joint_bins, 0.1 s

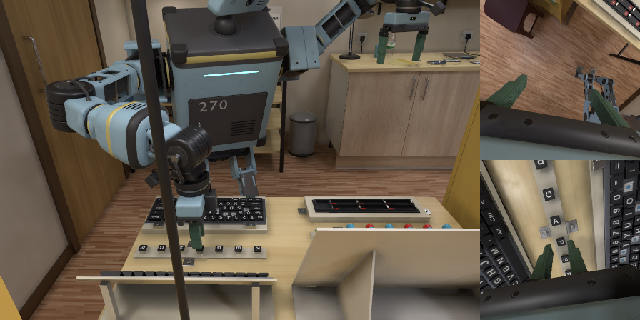R joints 116 33 -98 84 92 -82 159, 569 -185 899, 0 1 -100, -95 30 1, 26. L joints 51 127 -7 113 129 -96 15, 303 466 1182, 0 0 -100, 0 -100 0, 110. Torso joints 417. Base. Camera 1113 -234 1357, -86 23 -46, 27 96 -2

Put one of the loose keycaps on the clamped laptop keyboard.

127 128 128 128 127 129 129 60 128 128 128 128 128 128 128 255 128 128 128 128
